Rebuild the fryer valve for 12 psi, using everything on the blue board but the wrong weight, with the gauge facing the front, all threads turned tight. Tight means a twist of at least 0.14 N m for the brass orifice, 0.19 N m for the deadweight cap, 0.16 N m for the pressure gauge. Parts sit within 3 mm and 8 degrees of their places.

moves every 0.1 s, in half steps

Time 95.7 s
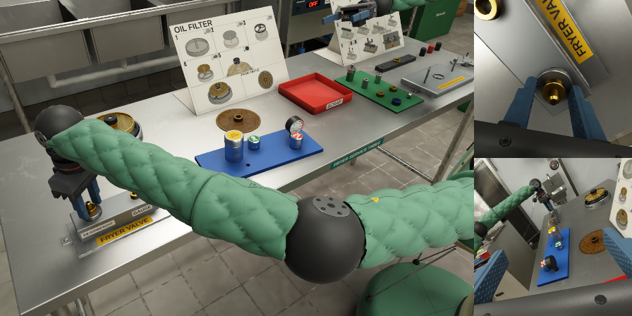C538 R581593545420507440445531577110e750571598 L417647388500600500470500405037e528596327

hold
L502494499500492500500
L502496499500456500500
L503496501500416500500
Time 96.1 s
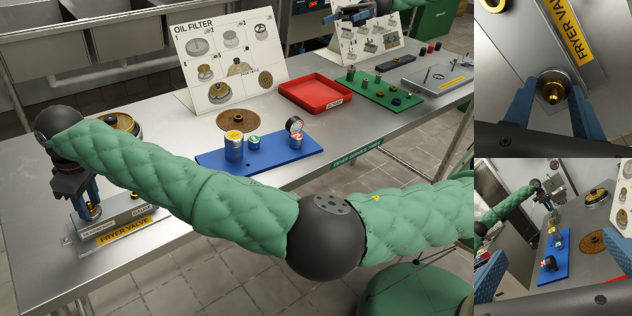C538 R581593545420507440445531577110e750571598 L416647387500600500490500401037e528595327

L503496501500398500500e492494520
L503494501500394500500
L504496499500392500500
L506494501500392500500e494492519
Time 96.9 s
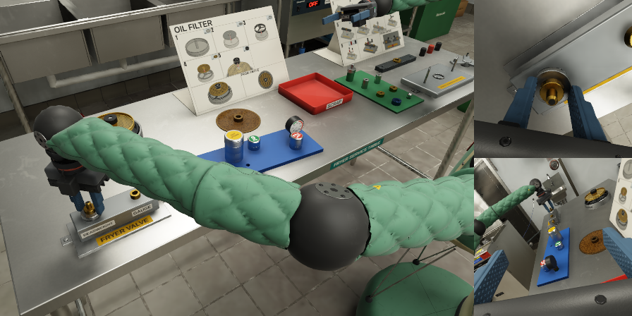C538 R581593545420507440445531577110e750571597 L416647388501600500599499489037e529591328

L503494501500394500500e494492519
L504494499498394501500
L504496499500394500500
L503494501500394500500e493492522
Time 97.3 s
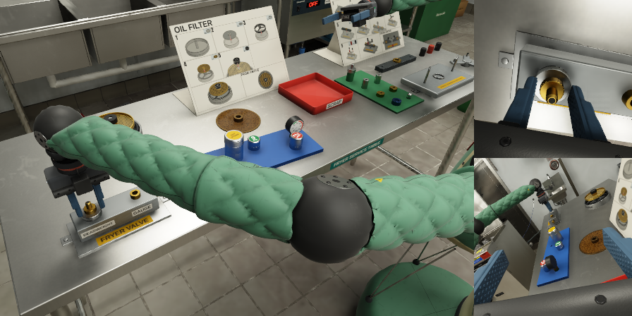C538 R581593545420507440445531577110e750570598 L417647388501600501579499561037e530588329

L503494501500392500500
L503496501498392501500
L503496501500394500500e495492521
L504494499500392500500
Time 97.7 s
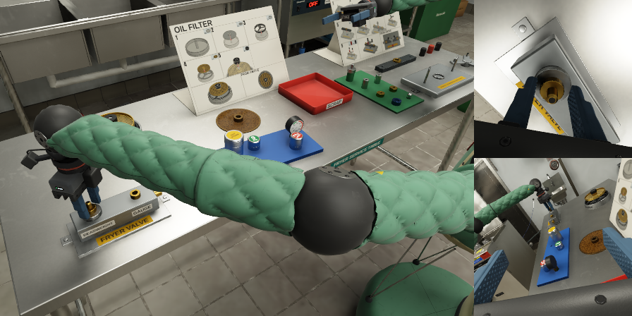C538 R581593545420507440445531577110e750570598 L416647388500600501513499599037e530586330

L503496498500392500500
L503494501498394501500
L503496501498394501500e494488526
L503494501500392500500
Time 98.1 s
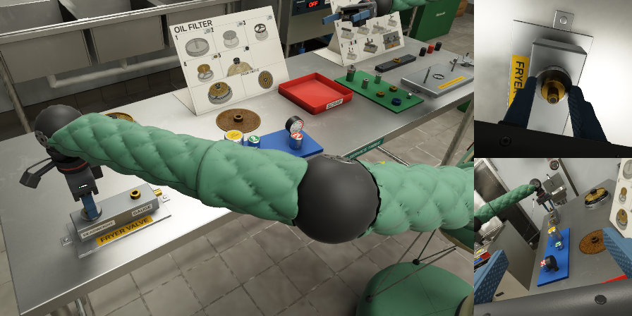C538 R581593545420507440445531577110e750571598 L416647388500600500439500579037e531582332

L504496499500392500500
L504494499500402500500e494488526
L504494499500438500500
L503494501500474500500
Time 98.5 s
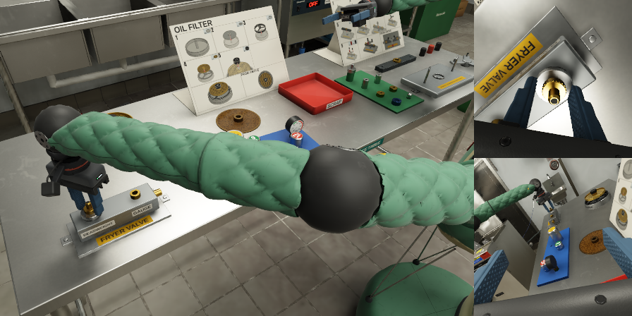C538 R581593545420507440445531577110e750571598 L417647387500600500406500534037e532579334

L503496501
L503496501500500500463
hold
hold
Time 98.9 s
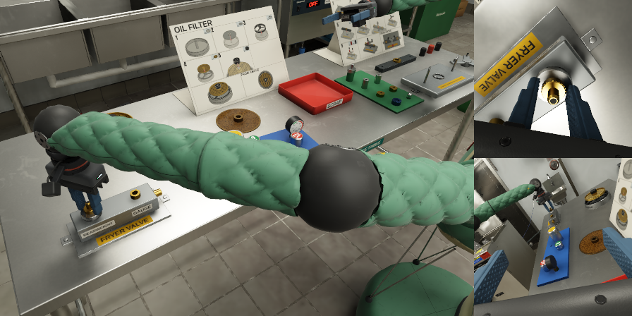C538 R581593545420507440445531577110e750571598 L416647388500600500406500534025e532579334

hold
hold
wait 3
L504494499500544500500
L504496499500586500500
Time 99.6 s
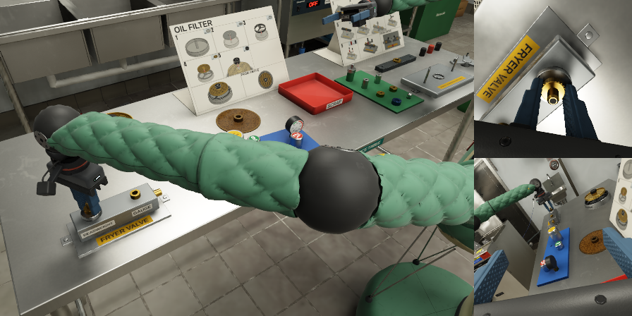C538 R581593545420507440445531577110e750571598 L416647388500600500415500552025e531579334

L504496499501606502500e487526502
L504494499501608502500
L504494499500610500500
L506496501500606500500e487524506
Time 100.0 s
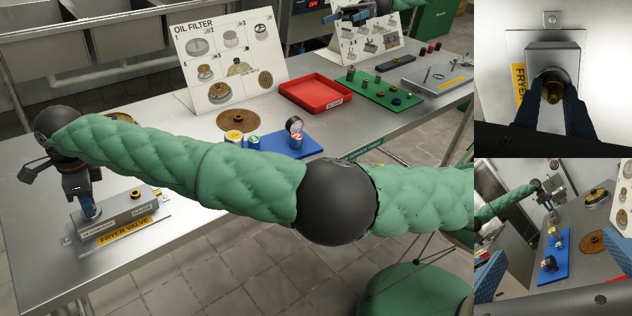C538 R581593545420507440445531577110e750571597 L416647387500600500476500597025e531583332

L504496502500608500500
L506496501500608500500
L506496501500606500500
L506494501500606500500e487522509
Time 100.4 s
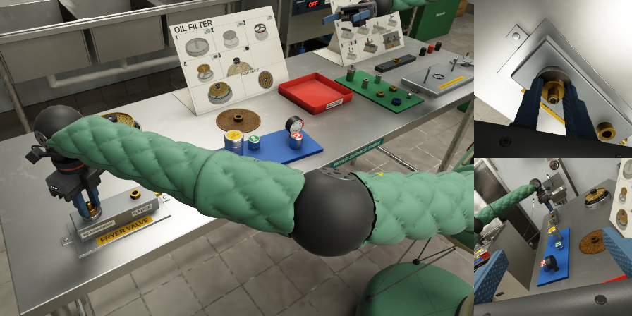C538 R581593545420507440445531577110e750571597 L416647387500600500551500586025e530586330

L506494501502608499500
L506494501500608500500
L506494501500606500500
L506494501502606499500e486520512
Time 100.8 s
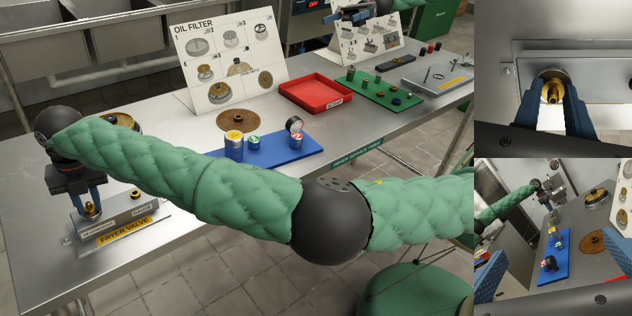C538 R581593545420507440445531577110e750571597 L416647387500600500597500526025e530589329

L506494501500606500500
L506494501500610500500
L506494501499608498500e487516516
L506494501499608498500
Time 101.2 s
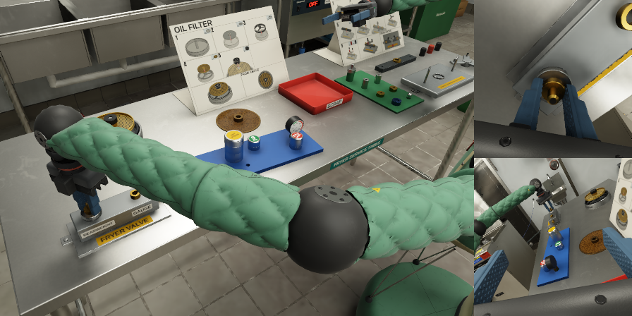C538 R581593545420507440445531577110e750571597 L416647387500600500591500458025e529592328

L506494501502606499500
L506496501502608499500
L504496499500612500500e487516514
L502496499500602500500
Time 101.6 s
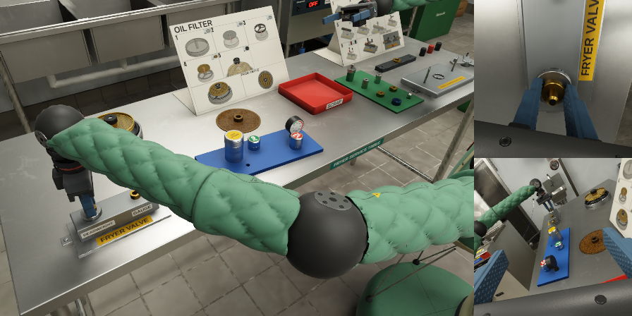C538 R582593545420507440445531577110e750571597 L417647388500600500527500404025e529594327

L502496499500566500500
hold
hold
hold
L506496501498502501518
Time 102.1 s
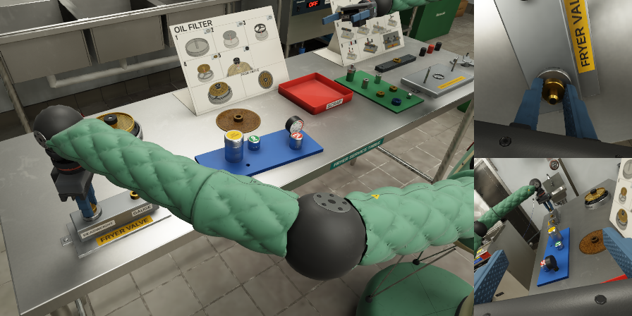C538 R581593545420507440445531577110e750571597 L416647387500600500508500400024e529595327

hold
hold
hold
hold
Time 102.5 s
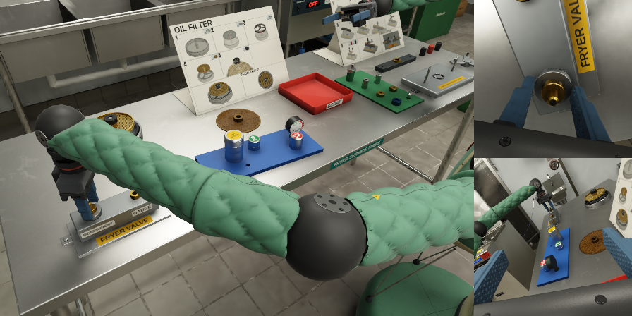C538 R581593545420507440445531577110e750571598 L417647388500600500508500400042e529595327

hold
L503486501
L503470501
L504446502501496502500
L508424504501492502500
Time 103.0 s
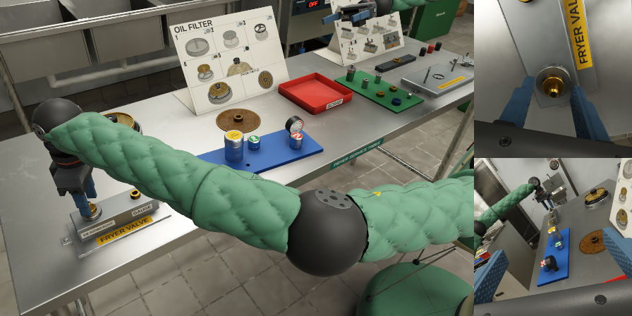C538 R581593545420507440445531577110e750571597 L417642388500600500509500400042e529593328

L518418509505484507500e507480503
L532426519509476516500e518490473
L549452529513474523500e526506446
L567468544518476526500
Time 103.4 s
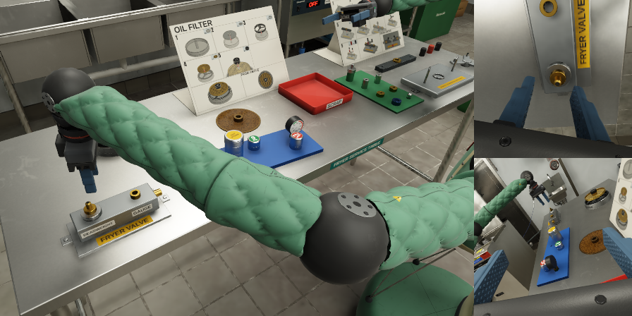C538 R581593545420507440445531577110e750571597 L422628392489599505523507403042e534590320

L580484552521478527500
L589492558523480526500
L590494560521480524511e528544442
L590496560524482525500
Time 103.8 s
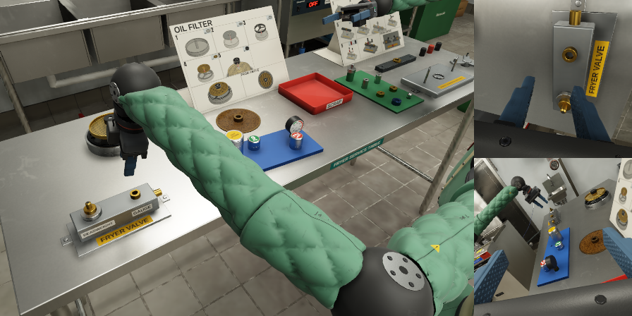C538 R582593545420507440445531577110e750571598 L439626403469594516534527410042e542598304

L589496558528482522500
L589494558530482518500
L589492558530482516500
L590494557531480510500
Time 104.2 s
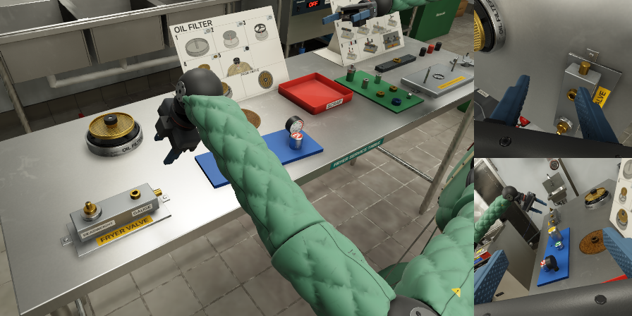C538 R581593545420507440445531577110e749570598 L458626416452583528540550423053e547607294

L589496555531478503500e505522489
L591496554529478492500e499510498
L591496554526478485500
L591498551522478480500
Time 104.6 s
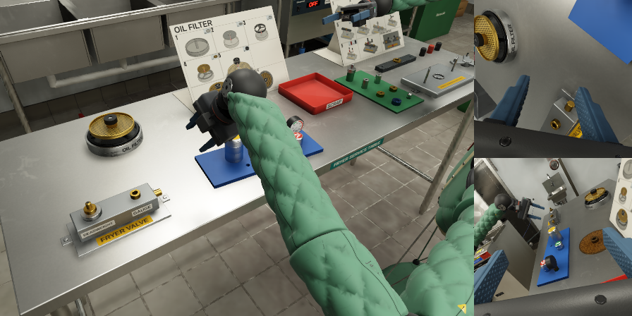C538 R581593545420507440445531577110e749570598 L476625427449578537554562443053e549610292

L591498551523478477500
L591498551522478475500
L591498551521480471500
L593498550520484469500e487474524
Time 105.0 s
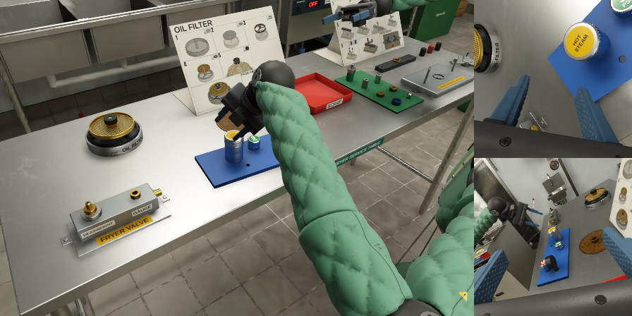C538 R581593545420507440445531577110e749570598 L492626436455580541570560460053e548605295

L590496550519488468500e486480522
L593498550518490466500
L590498550517490464500
L594496552517490464500
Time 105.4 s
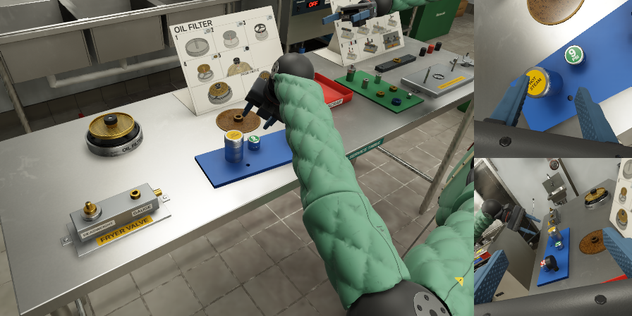C538 R581593545420507440445531577110e749570598 L513626448473583549587543477053e546601298

L591496551515490465500
L590496550512490465500e484470530
L588498546512486465500e484474533
L585502546512484465500e486472532
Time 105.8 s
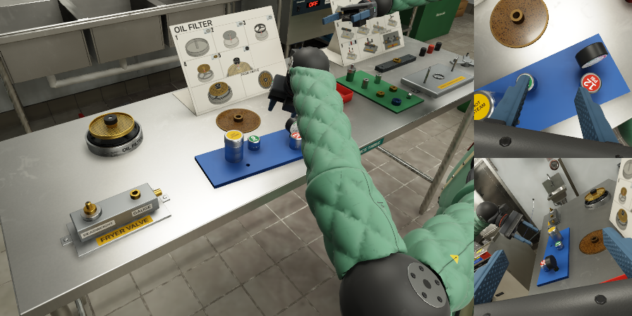C538 R582593545420507440445531577110e749570598 L532626459489582555597521488053e544595303

L573514539509482467500e486476532
L554528529507482471500
L534538518505484479500
L515536507502490489500
